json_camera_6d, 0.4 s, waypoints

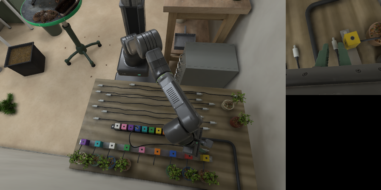R 269 237 644, 67 48 56, -32 87 -37, 19. Base. Camera 740, -7 -41 -91
{"arm": {"position": [0.269, 0.237, 0.644], "rotation": [0.667, -0.066, -0.742, -0.320, 0.874, -0.366], "gripper": 0.019}, "base": [0.000, 0.000, 0.000]}

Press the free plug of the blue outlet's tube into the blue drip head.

{"arm": {"position": [0.277, 0.250, 0.664], "rotation": [0.668, -0.066, -0.741, -0.321, 0.873, -0.368], "gripper": 0.019}, "base": [0.000, 0.000, 0.000]}
